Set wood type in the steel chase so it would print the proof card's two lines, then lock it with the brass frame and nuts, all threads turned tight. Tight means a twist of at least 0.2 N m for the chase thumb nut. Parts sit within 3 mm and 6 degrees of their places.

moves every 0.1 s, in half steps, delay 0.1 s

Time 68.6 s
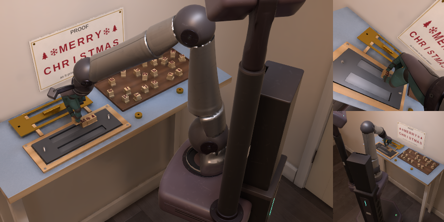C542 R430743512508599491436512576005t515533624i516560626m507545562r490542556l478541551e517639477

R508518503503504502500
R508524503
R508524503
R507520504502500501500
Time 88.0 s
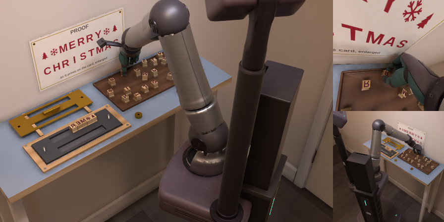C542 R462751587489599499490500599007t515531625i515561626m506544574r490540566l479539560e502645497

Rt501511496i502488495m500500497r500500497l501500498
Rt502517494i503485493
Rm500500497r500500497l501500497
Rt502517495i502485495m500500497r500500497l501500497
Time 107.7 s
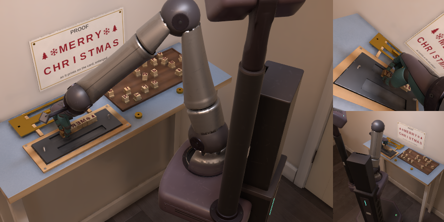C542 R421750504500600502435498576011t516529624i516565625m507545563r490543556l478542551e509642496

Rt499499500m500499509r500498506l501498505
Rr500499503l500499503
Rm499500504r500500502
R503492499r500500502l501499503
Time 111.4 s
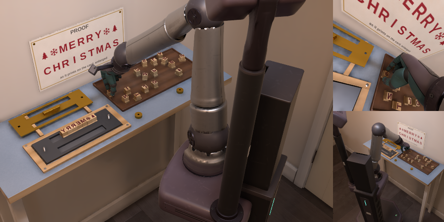C542 R453750556500600500449500586012t515527624i516566625m507543574r490540566l479539560e525640497

Ri500495500
Rt500504500i500494500
Rt500503499i500495499
Rt501509497i502490496m500500498r500500498l500501498
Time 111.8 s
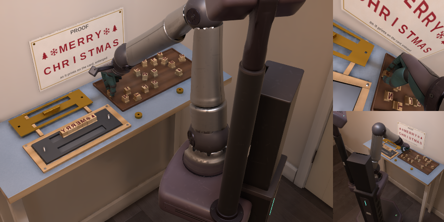C542 R453751556500600500449500586006t515531625i515561626m507543574r490540566l479539560e524640497

Rt501515495i502486494m500500497r500500497l501500497
Rt501516495i502486495m500500497l501500497
Rt501516495m500500497r500500497l501500497
Rm500500497r500500497
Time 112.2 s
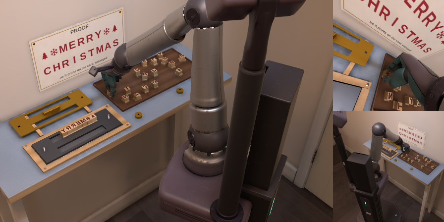C542 R453751556500600500449500586005t515532624i516560625m507544571r490540563l479539557e524640497

Rm500500497l500500498
Ri503485495m500500497r500500497l500500498
hold
R500494500m500500497r500501497l500501498
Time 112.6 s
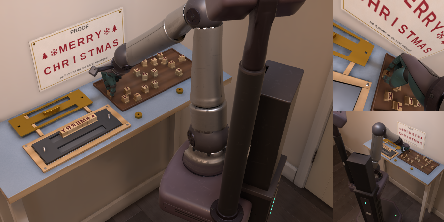C542 R453751556500600500449500586005t515533624i516560625m507544567r491540559l479539554e524640497

R501484498
R499464497t502515495m500500497l500501498
R497444491m500501498r499501499l500501499
R482436469498498499500
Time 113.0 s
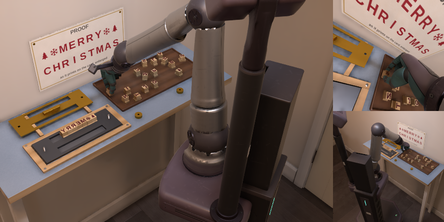C542 R453747556500600500449500586005t515533624i517560625m507544564r491541557l479540552e525640496

R464440441497494498500
R440458409493492496500m500501499r500502499l500501499
R423476384493490496500
R412490370492490495500
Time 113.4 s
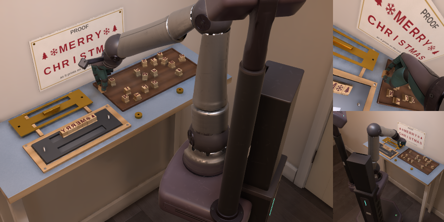C542 R445738545501600498446502584005t515533624i517560626m507545563r490543556l478542551e528638489

R409498363493488496500e469506525
R409502363492488495500
R411506365493488496500
R416516372493490496500t503515496
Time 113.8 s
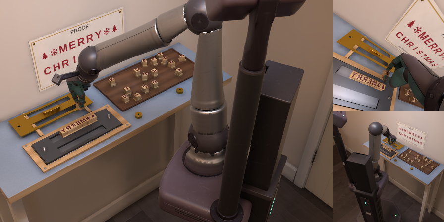C542 R430738522505600494441508580005t515533624i517560626m507546563r490543556l478542551e523639492

R424524385493490496500
R445524415
R467518448
R487508475497498501500
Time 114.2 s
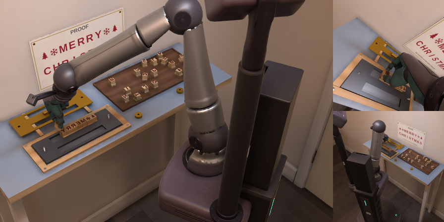C542 R417742503508599491437512577005t516533624i517560626m507546563r490543556l478542551e511642498

hold
hold
hold
hold
R502498501
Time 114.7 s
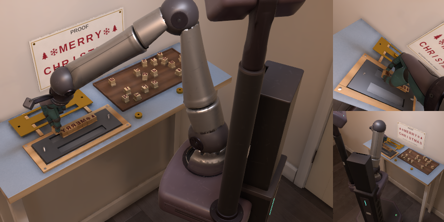C542 R416742501508599490436512576005t516533624i517560626m507546563r490543556l478542551e508643498

hold
R502498504
hold
hold
R502498501
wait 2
R504510498503504499500
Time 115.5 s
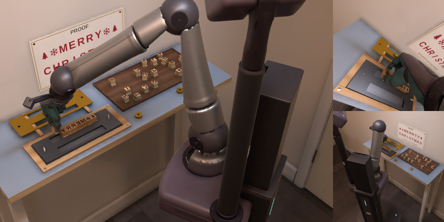C542 R416742501508599490436512576005t516533624i517560626m507546563r490543556l478542551e508643498

R507520497506506499500
R508528498506506499500
R507526500e486508507
R506522502t503515495e491508511
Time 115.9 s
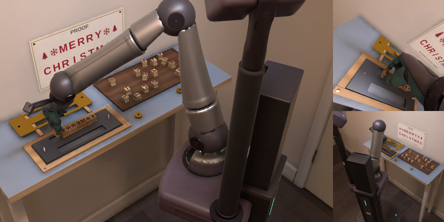C542 R417746501508599492439511578005t516533624i517560626m507546563r490543556l478542551e506644498

R503516502e492506509
R502508504501500503500
R501504503502500504500
R504504500509500508500
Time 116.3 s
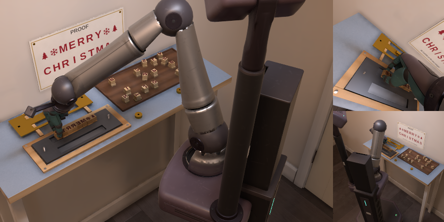C542 R417748501507599493439510578005t517533624i517560626m507546563r490543556l478542551e505645499

R507504497512500510500
R508506495514500511500
R507506497511500509500
R504504498
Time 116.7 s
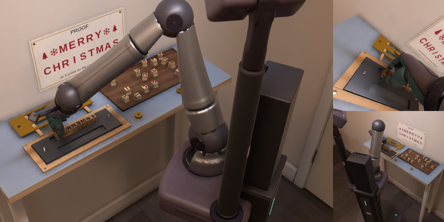C542 R418750501502600499438502579005t517533624i517560626m507546563r490543556l478542551e505644497

R504500498503500502500
hold
hold
hold
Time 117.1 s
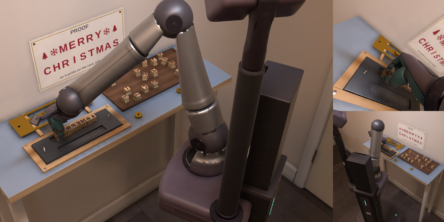C542 R418750501500600502438499579005t517533624i517560626m507546563r490543556l478542551e505644496

hold
hold
R504500500
hold
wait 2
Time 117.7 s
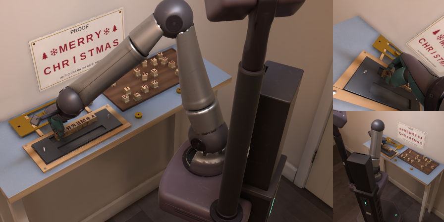C542 R418750501500600502438499579005t517533624i517561626m507546563r490543556l478542551e505644496

Rt501507498i501492498
Rt500499500i500499500
Rt500498500i500502500
Rt500496500i500504500
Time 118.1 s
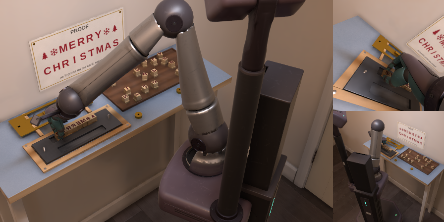C542 R418750501500600502438499579006t517533624i517562626m507546563r490543556l478542551e505644496

Rt500496500
Ri500503500
hold
hold
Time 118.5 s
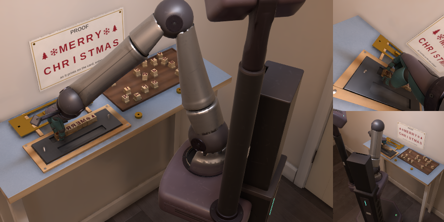C542 R418750501500600502438499579013t517528624i517565626m507546563r490543556l478542551e505644496

hold
Ri499501499
R502496501
R502490501m500499503r500499502l500499501
R505474503t499500500m500499506r500496504l501498505
R512454508r500499505l500499504
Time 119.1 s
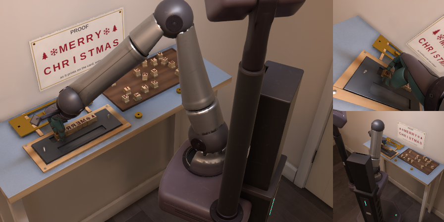C542 R418750501500600502438499579014t517528624i516567625m507545563r490543556l478542551e505644496

R530442524m499500506r500499503l501498504
R554444546499498502500t499500500i499499500m499500502r500501504l500499504
R581460571500496500500m500500502l501499504
R598476589500494500500m500500502r500500503
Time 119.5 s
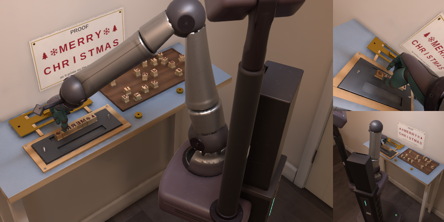C542 R422742504500600502438499579013t516528624i516567625m506544570r490541562l478539556e514640492

R608490598500494500500r500500502
R612496600500494500500m500500502l500500501
R613498601m500500502r500499501
R613498601500494500500r500499501
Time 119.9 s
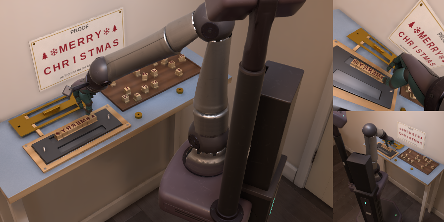C542 R439739520500600501436499576013t515528624i515567625m506544572r490541565l479539559e529637480

R613498601500494500500m500500502
R610498599500494500500
R608498598500494500500
R608498598500494500500
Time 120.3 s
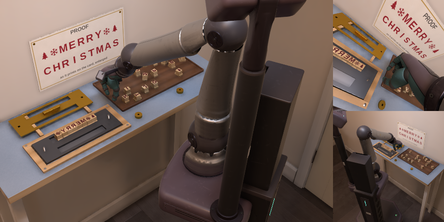C542 R458739538500600501433499575013t515528624i515566625m506544574r490540566l479539560e534638471

R608500598500494500500
R610500599501494498500
R612500600501494498500
R612498600501492498500
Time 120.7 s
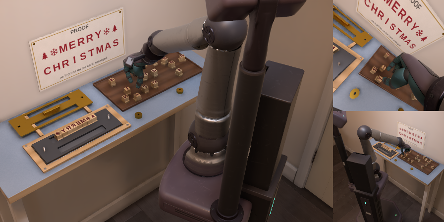C542 R477739555500600500431500573013t515528624i515566625m506544574r490540566l479539560e533637473

R612500600
R613504601500494500500
R610512599500494500500
R604522593500494500500e495514597
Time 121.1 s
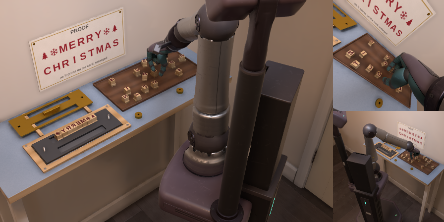C542 R496739572500600500429500570013t515528624i515566625m506544574r490540566l479539560e529638484

R588526578
R563522554503496499500
R537514531
R516506512
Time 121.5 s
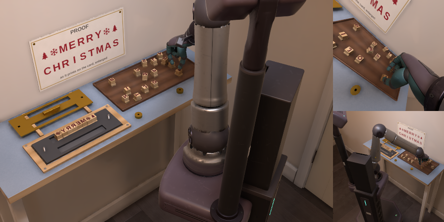C542 R512743587500600500427500568013t515528624i515566625m506544574r490540566l479539560e529640499

R505504503500500500500
R500500500
hold
hold
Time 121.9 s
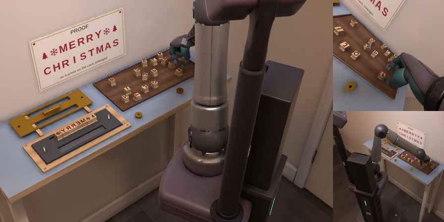C542 R514744589500600500426500568013t515528624i515566625m506544574r490540566l479539560e529641501

hold
hold
R498498496
hold
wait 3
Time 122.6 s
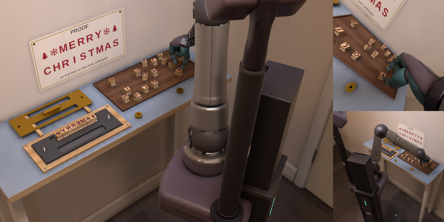C542 R513743588500600500426500568013t515528624i515566625m506544574r490540566l479539560e529641501

R502512501
R501526503
R501536503
R502536501
R501528498
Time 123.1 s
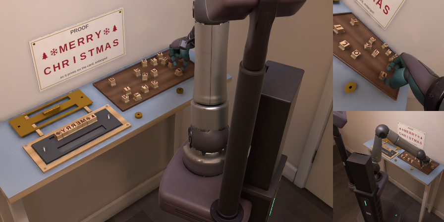C542 R513747589500600500426500568013t515528624i515566625m506544574r490540566l479539560e529642503

R501518498t500504500i500496500
hold
Rt500504500
R501500498t500504500i501496500
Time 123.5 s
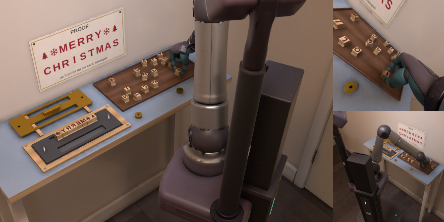C542 R513751589500600500426500568009t515530624i515564625m506544574r490540566l479539560e529642506

Rt500504500
Rt500502499i500498499
Rt501507497i501493497m500500498r500500499l500500498
Rt501513496i502487496m500500497r500500497l501500497
Rt501515495i502486495m500500497
Rt501514496i502487496m500500497r500500497l501501497
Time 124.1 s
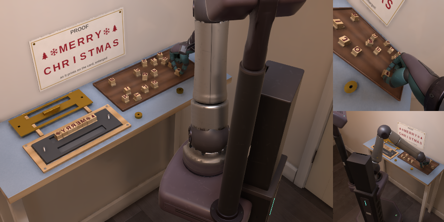C542 R513751589500600500426500568005t516533624i516561625m507544573r490540564l479539558e529642506

Ri502486496m500500497r500500497
Rm500500497l500500498
R500498500m500500497r500500497l500500498
R500494500
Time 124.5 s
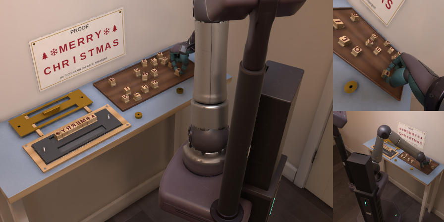C542 R513751589500600500426500568005t515533624i516561625m507544569r490540561l479539555e529642506

R500484500m500500497r500501497l500501498
R499464497
R494446491498500499500m500500497l500501498
R472438473498502499500m500500497r499501499
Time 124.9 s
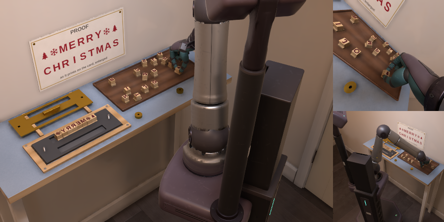C542 R513747589500600500426500568005t515533624i516561625m507544566r491541558l479540552e529642504

R448440452
R419458427498504499500
R397476408497504498500m500501499r500501499l500501500
R384492395495504497500
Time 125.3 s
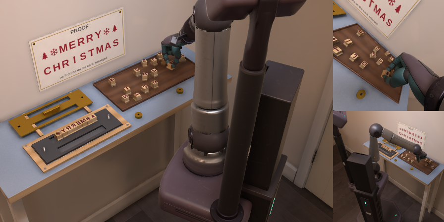C542 R504738580501600499428501569005t515533624i516561625m507544563r490542557l478541551e528639492

R379496392498504496500
R379498392498504496500
R379498392497504498500
R379500392496504500500
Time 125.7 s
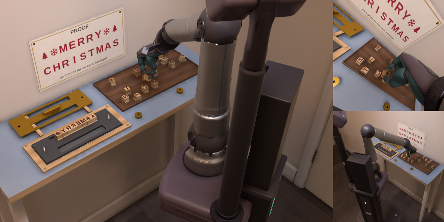C542 R483738561503600498429504570005t515533624i516561625m507545562r490542556l478542551e531637478

R381500393496504500500
R381500393497506498500
R381498393497506498500
R379498392497506498500
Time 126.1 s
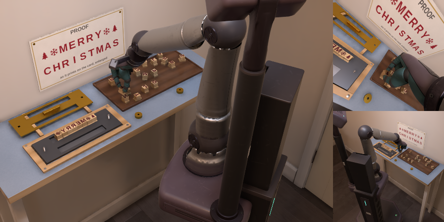C542 R462738542505600495431507572005t515533624i516561625m507545562r490542556l478542551e534637474

R379498392496506500500
R378500393496506500500
R380500394497506498500
R381502393497506498500
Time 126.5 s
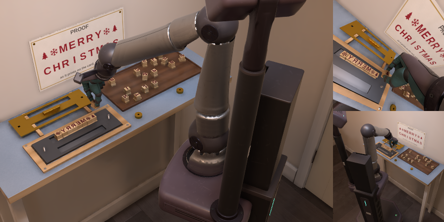C542 R441738524506600493433509574005t515533624i516561625m507545562r490542556l478542551e530637479

R383506394
R390516398496504500500
R399524409496504500500e402524537
R426524434
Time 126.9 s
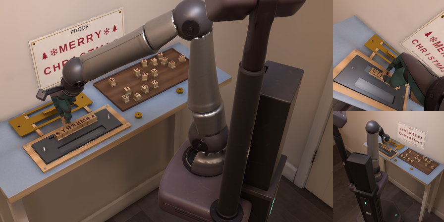C542 R421739505508599492435511575005t515533624i516561625m507545562r490542556l478542551e516639486

R455518459
R481508481
hold
hold
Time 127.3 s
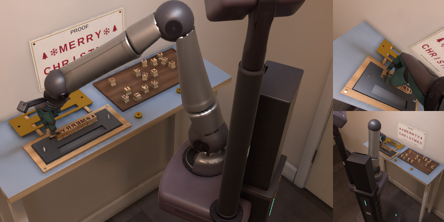C542 R413743498508599491436512576005t515533624i516561625m507545562r490542556l478542551e505642490

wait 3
R505498503
hold
R505498503
hold
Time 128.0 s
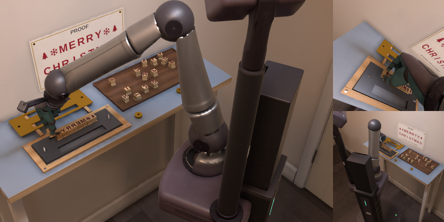C542 R413743498508599490436512576005t515533624i516561625m507545562r490542556l478542551e505642489

hold
hold
R504508500504504500500
R506516499506504502500
R506524499
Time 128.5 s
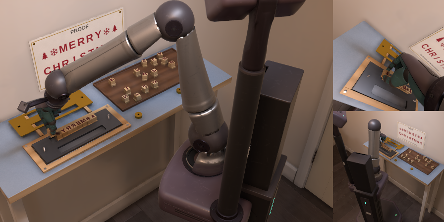C542 R413743498507599491437511577005t515533624i516561625m507545562r490542556l478542551e505642489

R507526500502502501500
R507522504
R505516503
R502508504502500501500t502514496i502486495r500501499
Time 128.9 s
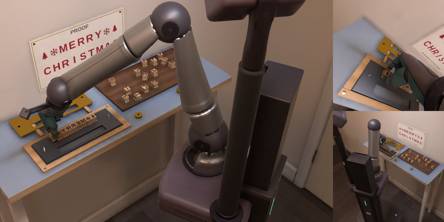C542 R414748498507599493438510577005t515533624i516561625m507545562r490542556l478542551e503643489

R501504503505500503500
R504504500509500508500
R507506497514500511500
R508506495514500511500
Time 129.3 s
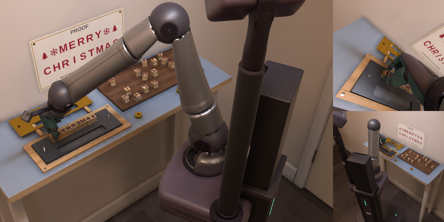C542 R414749499504600496437506578005t516533624i516560625m507545562r490543556l478542551e502643488

R505506496511500509500
R504504498506500506500
hold
hold
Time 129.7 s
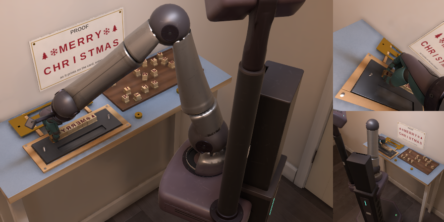C542 R414750498499600502437498578005t516533624i516561625m507545562r490543556l478542551e502643486

hold
Rt502511497i502490497
Rt500504499i500497499
Rt500499500i500501500
Rt500497500i500503500
Rt500496500i500503500
hold
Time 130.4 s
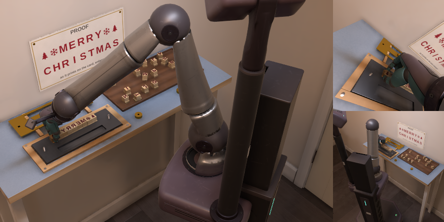C542 R414750498499600502437498578008t516531624i515563625m507545562r490543556l478542551e502643486

Rt500498500m500499503r500498502l500499502
Rm500499504r500498504l501498502
Rt500499500m500500502r500499502
Rm500500502r500500501l500500502
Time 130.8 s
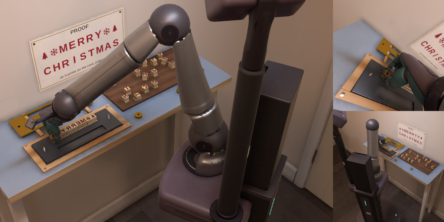C542 R414750498499600502437498578012t516529624i515565625m507544565r490541558l478541553e502643486

Rr500500501
R502492501m500499503r500500502l500500502
R503482502i500501500m499499505l501499503
R507462507m499500505r500500502
R514446519m500500505r500500502l501499503
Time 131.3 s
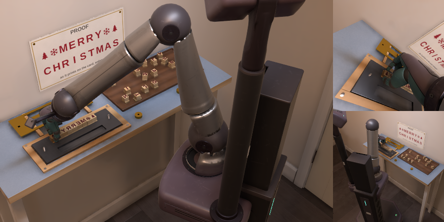C542 R414749498499600502437498578012t516528624i515566625m506543570r490541561l478540556e503643486

R533442545m500500502r500500502l500500502
R554452575500502500500m500500502r500500502l500500502
R573468604r500500502
R583484620r500500502
